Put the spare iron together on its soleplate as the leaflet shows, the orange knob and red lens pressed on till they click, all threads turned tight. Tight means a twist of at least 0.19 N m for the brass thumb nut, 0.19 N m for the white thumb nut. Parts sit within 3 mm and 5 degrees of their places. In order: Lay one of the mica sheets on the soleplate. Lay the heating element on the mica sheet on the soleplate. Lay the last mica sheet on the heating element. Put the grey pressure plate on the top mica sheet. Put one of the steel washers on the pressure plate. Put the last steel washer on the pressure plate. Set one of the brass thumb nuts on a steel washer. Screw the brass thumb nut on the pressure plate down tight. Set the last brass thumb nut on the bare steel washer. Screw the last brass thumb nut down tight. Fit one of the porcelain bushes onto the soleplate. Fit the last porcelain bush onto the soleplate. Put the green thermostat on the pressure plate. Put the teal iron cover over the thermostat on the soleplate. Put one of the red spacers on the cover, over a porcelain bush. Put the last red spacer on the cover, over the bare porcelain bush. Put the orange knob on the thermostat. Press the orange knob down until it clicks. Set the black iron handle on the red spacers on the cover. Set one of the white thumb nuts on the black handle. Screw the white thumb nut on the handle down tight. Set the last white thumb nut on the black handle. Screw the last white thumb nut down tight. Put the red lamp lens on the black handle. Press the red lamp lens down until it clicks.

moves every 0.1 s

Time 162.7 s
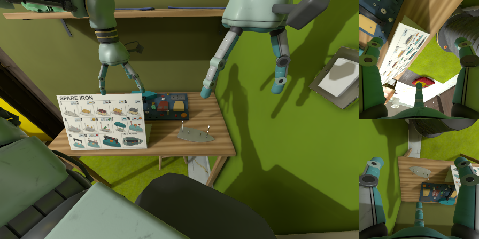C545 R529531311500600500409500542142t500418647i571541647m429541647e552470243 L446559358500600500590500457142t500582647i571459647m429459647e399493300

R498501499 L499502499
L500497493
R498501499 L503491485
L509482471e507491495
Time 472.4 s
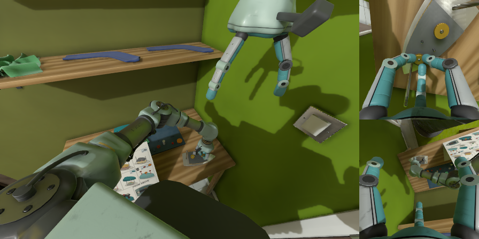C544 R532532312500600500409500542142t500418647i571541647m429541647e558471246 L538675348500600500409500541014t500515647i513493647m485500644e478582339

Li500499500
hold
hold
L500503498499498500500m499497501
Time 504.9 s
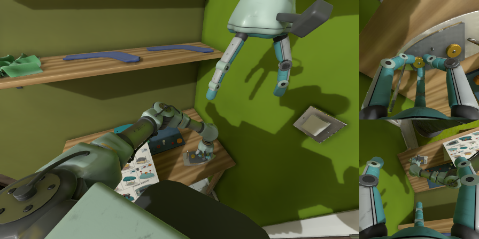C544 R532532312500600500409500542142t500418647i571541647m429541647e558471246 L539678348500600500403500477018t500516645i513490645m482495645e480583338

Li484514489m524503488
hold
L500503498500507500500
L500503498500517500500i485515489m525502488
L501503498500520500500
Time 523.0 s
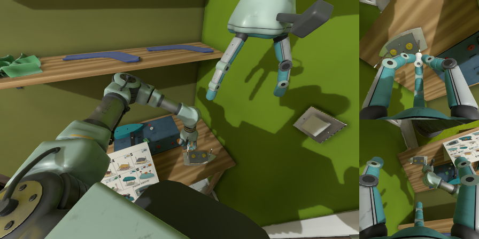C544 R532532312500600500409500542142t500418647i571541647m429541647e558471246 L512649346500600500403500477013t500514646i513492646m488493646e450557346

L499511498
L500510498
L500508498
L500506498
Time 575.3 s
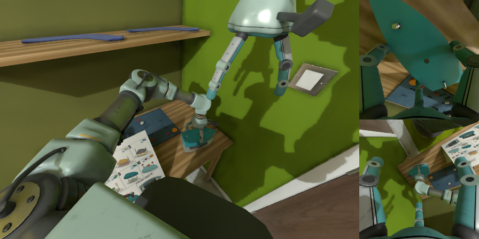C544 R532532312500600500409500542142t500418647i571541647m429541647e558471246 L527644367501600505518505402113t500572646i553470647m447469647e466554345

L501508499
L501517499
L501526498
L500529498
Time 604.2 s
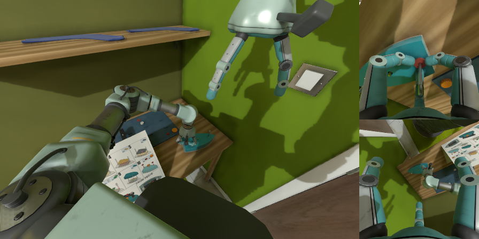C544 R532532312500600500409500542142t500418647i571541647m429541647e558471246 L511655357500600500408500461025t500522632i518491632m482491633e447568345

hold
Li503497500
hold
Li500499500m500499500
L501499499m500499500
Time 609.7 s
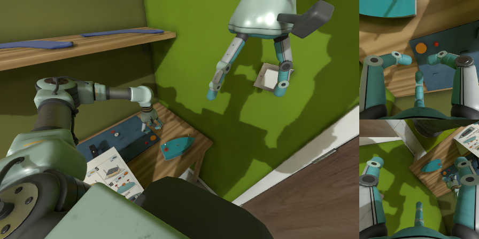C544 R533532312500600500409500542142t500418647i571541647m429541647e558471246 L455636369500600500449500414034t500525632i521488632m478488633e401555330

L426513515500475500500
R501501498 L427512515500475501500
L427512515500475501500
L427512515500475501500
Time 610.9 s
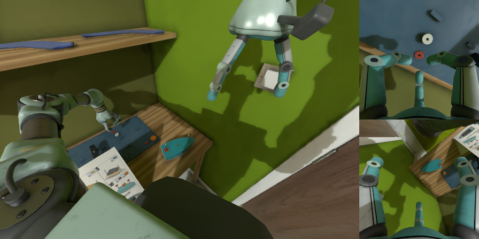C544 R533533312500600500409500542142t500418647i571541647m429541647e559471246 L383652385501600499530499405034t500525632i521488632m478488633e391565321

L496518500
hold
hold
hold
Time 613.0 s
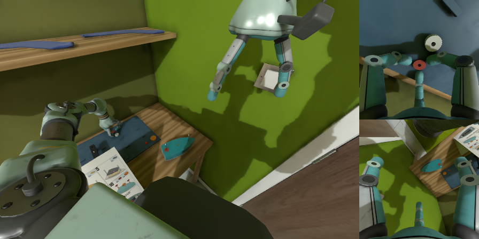C544 R533533312500600500409500542142t500418647i571541647m429541647e559471246 L382665386500600500532500405033t500525632i521488632m478488632e398574325

hold
Li501499501m500499501
Lt500501501
Lt500496501i497501501m503501501
Lt500495500i496502500m504502500
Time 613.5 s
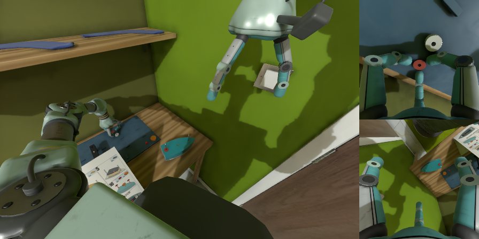C544 R533533312500600500409500542142t500418647i571541647m429541647e559471246 L382665386500600500532500405032t500524633i521488632m479488632e398574325

Li496502500m504502500
Lt500497500i496502500m504502500
Lt500497500i496502500m504502500
Li496502501m504502501
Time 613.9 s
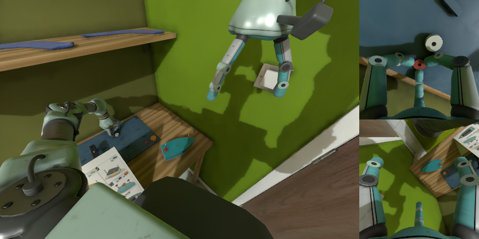C544 R533533312500600500409500542142t500418647i571541647m429541647e559471246 L382665386500600500532500405022t500519632i516491632m484491632e398574325

Lt500502500i496502500m500500501
Lt500500499i498501499m502501499
Lt500498498i497502497m504502497
hold
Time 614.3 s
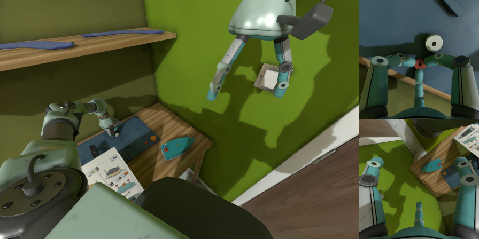C544 R533533312500600500409500542142t500418647i571541647m429541647e559471246 L382665386500600500532500405020t500520632i515492632m484491632e398574325

L501501497t500496499i497502498m504502498
L501500497
L501499498m504503498
L501498498
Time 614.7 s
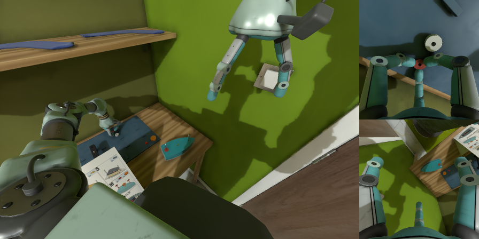C544 R533533312500600500409500542142t500418647i571541647m429541647e559471246 L382665386500600500532500405020t500519632i515491632m485491632e398574325

L501496498
L501493498
L500488498i495503497m505503497
L500483498
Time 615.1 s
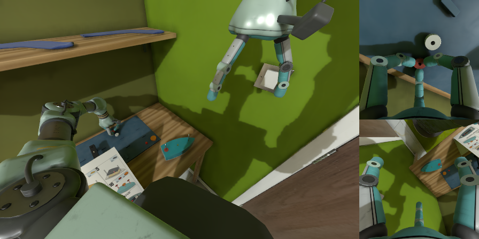C544 R533533312500600500409500542142t500418647i571541647m429541647e559471246 L382663385500600500532500405020t500519632i515492632m485492632e396572324

L501480498
L501478498e493484498
L501480498500500499500e495485498
L501486498
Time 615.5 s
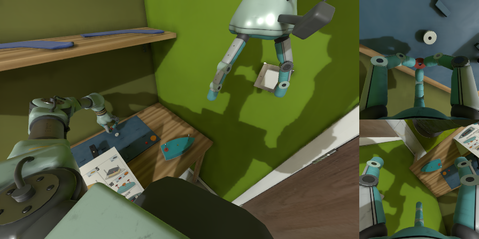C544 R533532312500600500409500542142t500418647i571541647m429541647e559471246 L382656385500600500532500405020t500519632i515492632m485492632e393567323

hold
hold
L501500499
hold
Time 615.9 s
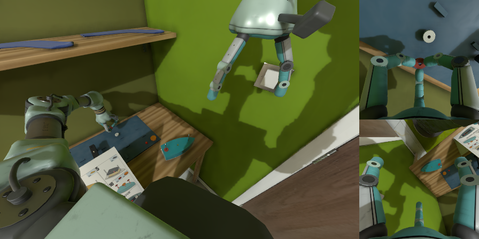C544 R533532312500600500409500542142t500418647i571541647m429541647e559471246 L382654385501600500532500405020t500519632i515492632m485492632e392565322

hold
L510498496500503500500
L521496494500507500500
L537492491501512500500
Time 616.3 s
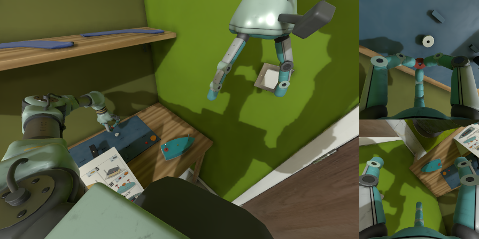C544 R533532312500600500409500542142t500418647i571541647m429541647e559471246 L386654385501600500527499404020t500519632i515492632m485492632e392564322

L549489489501516501500
L560487487500519500500
L567486486500521500500
L569486486500522500500
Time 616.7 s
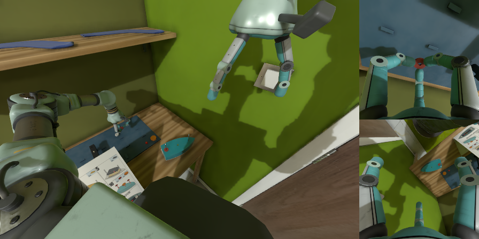C544 R533532312500600500409500542142t500418647i571541647m429541647e559471246 L407649381500600500505500400020t500519632i515492632m485492632e389560320

L570486486500523500500
L570486486500523500500e514491514
L570486485500523500500e519491518
L570486485500522500500e523489521
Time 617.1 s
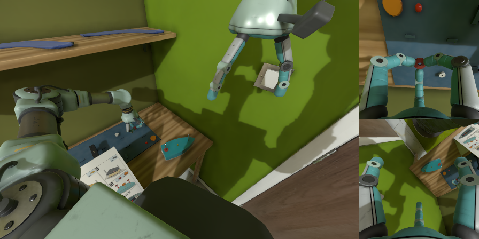C544 R533532312500600500409500542142t500418647i571541647m429541647e559471246 L431644376500600501477500403020t500519632i515492632m485492632e392558323

L570486485499522500500e527492521
L570486485499522500500e530493523
L570486485499523500500t500496498i496503498m504503498e534494524
L570486485500523499500e538493524
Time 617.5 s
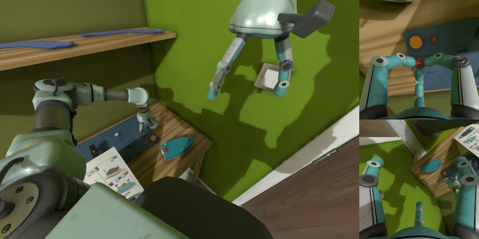C544 R533532312500600500409500542142t500418647i571541647m429541647e559471246 L455639372499600500452500412019t500519632i515492632m485492632e402555331

L569486485500523499500
L570486485500522499500
L570486486500522500500
L570486486500522500500
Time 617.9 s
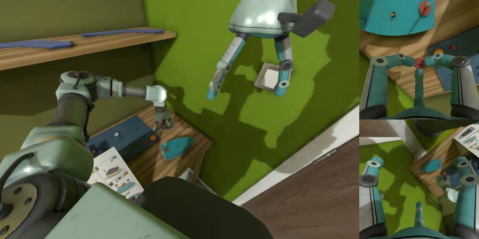C544 R533532312500600500409500542142t500418647i571541647m429541647e558471246 L479634367500600500430500428019t500519632i515492632m485492632e417553339

L570486485500523500500
L569486485500523500500
L569487485500522500500
L562494487500520500500
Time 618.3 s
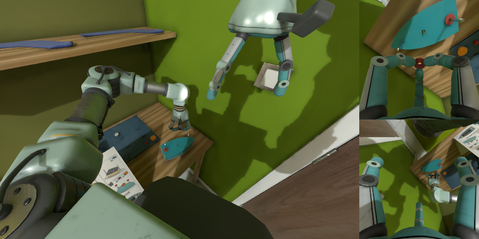C544 R532532312500600500409500542142t500418647i571541647m429541647e558471246 L503629363500600500413499450019t500519632i515492632m485492632e436550344

L553502488500517499500
L533513492500511499500
L516519496
L503516498
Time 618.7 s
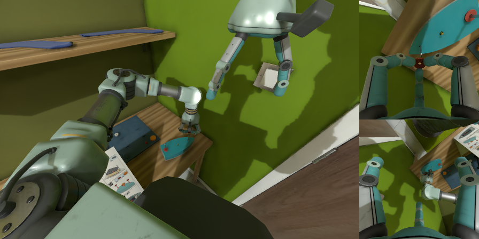C544 R532532312500600500409500542142t500418647i571541647m429541647e557471246 L514633360500600499408500461019t500519632i515492632m485492632e448553346

L500509499
L499502499501500500500
hold
hold
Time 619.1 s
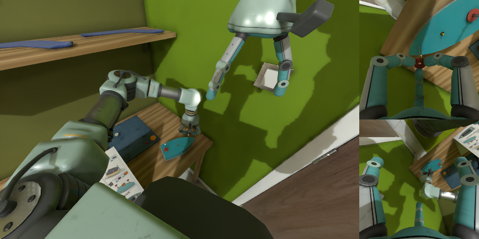C544 R532532312500600500409500542142t500418647i571541647m429541647e558471246 L514634360500600500408500461019t500519632i515492632m485492632e449555346

L500505499500495501500
L499510500500491501500
L499513500500490500500
L499511500500492500500
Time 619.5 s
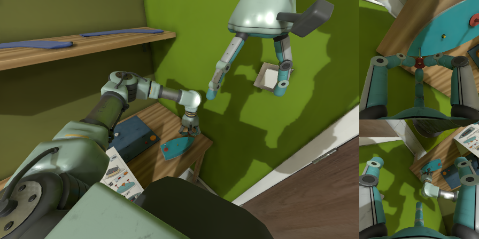C544 R532532312500600500409500542142t500418647i571541647m429541647e558471246 L514637361500600500412500453019t500519632i515492632m485492632e449556346

L499509500
L499507499
L500505499
hold
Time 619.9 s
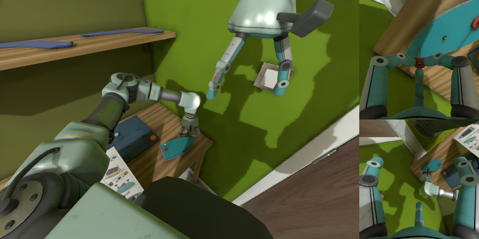C544 R532532312500600500409500542142t500418647i571541647m429541647e558471246 L513640361499600500413499451019t500519632i515492632m485492632e449557346

hold
hold
L500506499
L500512498
L500519498
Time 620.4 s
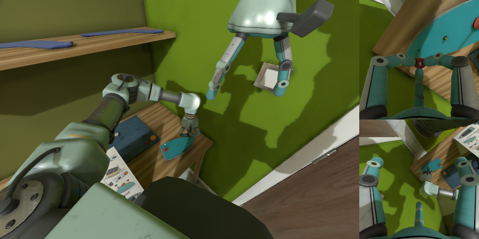C544 R532532312500600500409500542142t500418647i571541647m429541647e558471246 L513641361500600500413499451019t500519633i515492632m485492632e449558346

L501523499
L501527499
L501528499
L500525499
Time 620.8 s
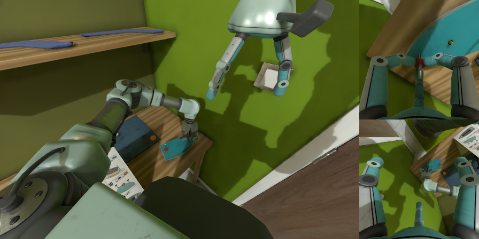C544 R532532312500600500409500542142t500418647i571541647m429541647e558471246 L513650361499600500413499451019t500519633i515492632m485492632e451564346

L500519499
L500511499
hold
hold
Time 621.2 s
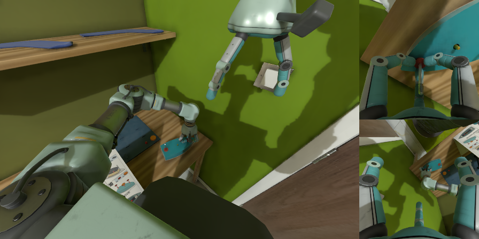C544 R532532312500600500409500542142t500418647i571541647m429541647e558471246 L513655361500600500413499451019t500519633i515492632m485492632e451568345

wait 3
L500501499
Lt500495497i497503498m503504498
hold
hold
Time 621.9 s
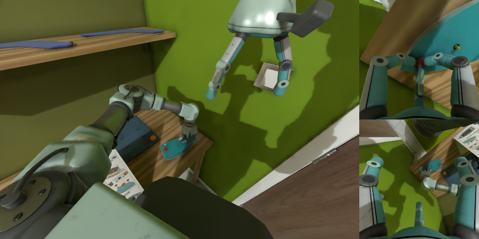C544 R532532312500600500409500542142t500418647i571541647m429541647e558471246 L513655361500600500413499451019t500519633i515492632m484493632e451568345

Lt500497497i497503498m503502498
Lt500499499i499501499m501500499
Lt500501500i500499500m500499500
Lt500503501i502498500m498498500
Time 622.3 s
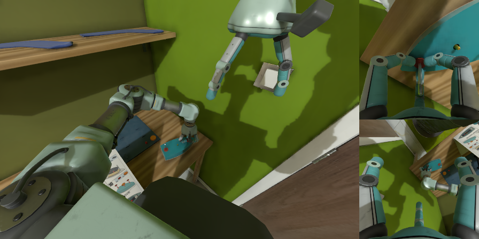C544 R532532312500600500409500542142t500418647i571541647m429541647e558471246 L513655361500600500413499451020t500519632i515492633m484493632e451568345

Lt500504501i503498500m497497500
Lt500505500i506497500m495496500
Li504497500
hold
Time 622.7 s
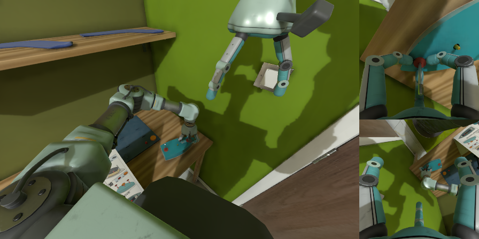C544 R532532312500600500409500542142t500418647i571541647m429541647e558471246 L513655361500600500413499451032t500524632i521488633m479489632e451568345

Lm499499500
hold
L500499499
L500492499
L500482499
L500468499
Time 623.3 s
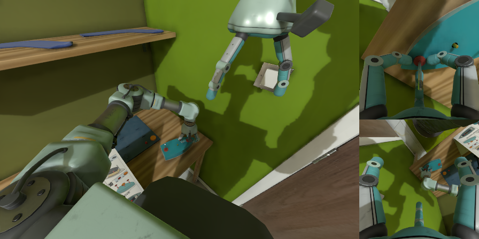C544 R532532312500600500409500542142t500418647i571541647m429541647e558471245 L513652361499600500413499451033t500525632i521488633m479488632e451566345

L501459498e495469502
L501460499e498469502
L501469498
L500483498
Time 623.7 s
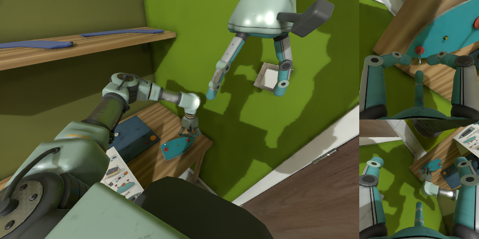C544 R532532312500600500409500542142t500418647i571541647m429541647e558471246 L513639361500600500413500451033t500525632i521488633m479488632e449556346

hold
hold
hold
L500491499
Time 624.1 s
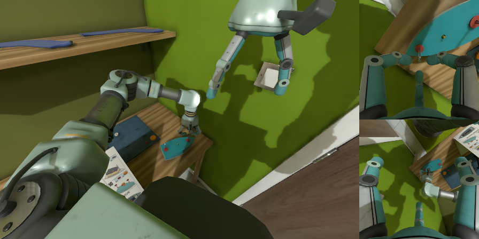C544 R532532312500600500409500542142t500418647i571541647m429541647e558471246 L513637361500600500413499451033t500525632i521488633m479488632e449555346

L500482498
L500472497
L500472494
L499480491
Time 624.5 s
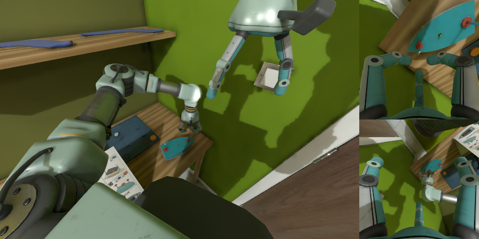C544 R532532312500600500409500542142t500418647i571541647m429541647e558471245 L513628360500600500413500451033t500525632i521488633m479488632e448550346

L498493489
L498511490
L500524493
L500529496
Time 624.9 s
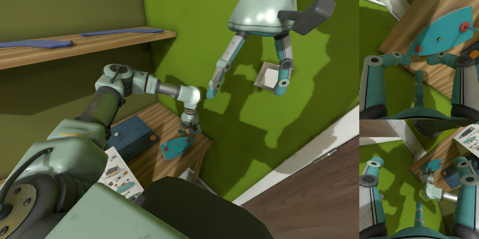C544 R532532312500600500409500542142t500418647i571541647m429541647e558471246 L513632358500600500413499451033t500525632i521488633m479488632e447550346

L501526498
L500516498
L500508498
hold
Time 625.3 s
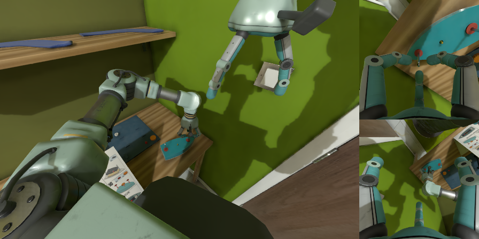C544 R532532312500600500409500542142t500418647i571541647m429541647e558471245 L512637357499600500413499451033t500525632i521488633m479488632e448554346

hold
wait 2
Lt500507506i506496506m494496506
Lt500523514i522487514m479487514
Lt500543515i534480515m466480515
